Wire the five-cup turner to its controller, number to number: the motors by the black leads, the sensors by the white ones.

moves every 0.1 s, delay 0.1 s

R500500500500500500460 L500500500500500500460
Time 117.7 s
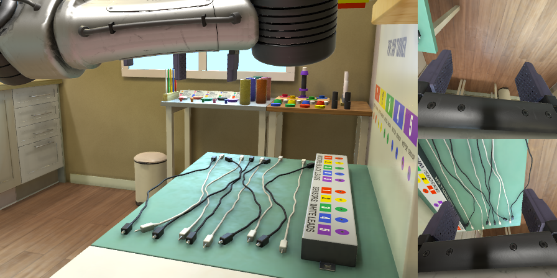C513 R499512445500600500405500530094e525488370 L433509526500600500404500530094e354473508

R500504499499498499460 L497504499500502502460
R500511497497496498460 L493511497499505504460
R499523495494494498500 L488524494498509506500
R499535494493491497460 L485536492497512508460
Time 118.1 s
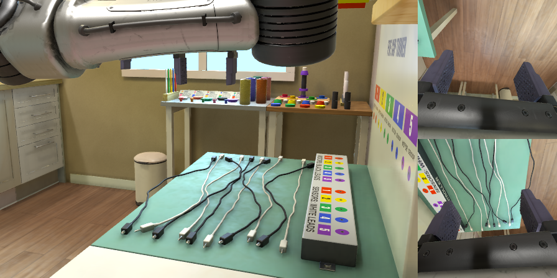C513 R499517444502600496403503525080e525488370 L431513524495600499407496536081e353476509

R498543494492490496460 L482544492497514510460
R498546494492489496460 L481547492497514511460
R499541495492490496468 L481546493497514510467e497520504
R500533495492490496500 L482544494497514510500e498517502
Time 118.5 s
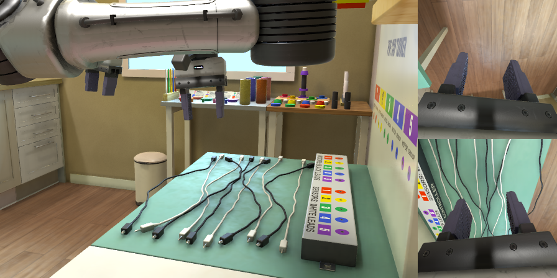C513 R498535441509598485401511509044e525490373 L423532521480598497418485555045e351485511

R501521496494493497500 L484535496497513509500
R501510498 L487524497497510507500
R501502499499499500500 L492512499498506505500
hold
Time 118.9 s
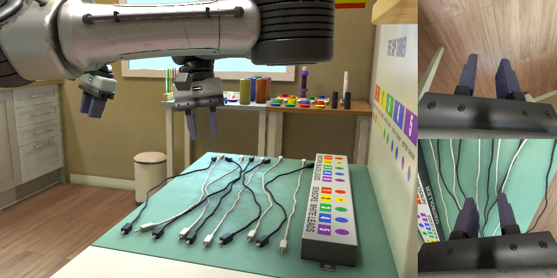C513 R499541440513597480401514502030e525490375 L417543520469595497429479567030e351490511

L500501500
hold
hold
B501500498
B503500493
